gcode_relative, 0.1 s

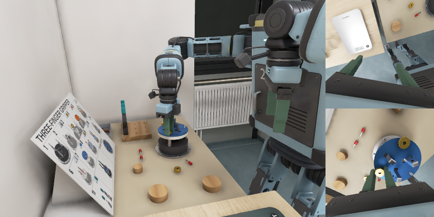R 429 -173 112, 0 0 -100, -72 -69 0, 24. L 291 194 282, 0 0 -100, -57 -82 0, 94. Base. Camera 663 553 473, -26 -91 -33, -96 29 -4

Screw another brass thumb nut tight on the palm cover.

T1 G91 G1 X0.0 Y0.0 Z0.0 A0.0 B0.0 C-12.3 S17.7
